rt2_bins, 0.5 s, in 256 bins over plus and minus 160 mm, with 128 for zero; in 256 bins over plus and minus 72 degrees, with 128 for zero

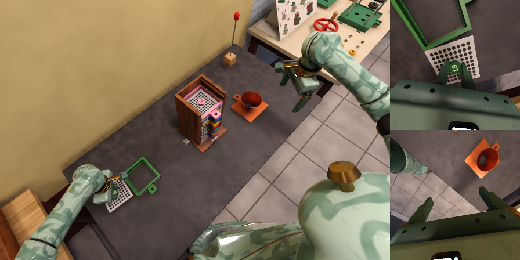R 535 -232 299, -1 1 -100, 100 1 -1, 110. L 348 471 61, -1 -2 -100, -100 2 1, 27. Base. Camera 136 169 895, 47 -6 -88, -15 -99 -1

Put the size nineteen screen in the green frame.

0 128 128 128 128 128 128 0 176 63 132 115 131 138 225 128 128 128
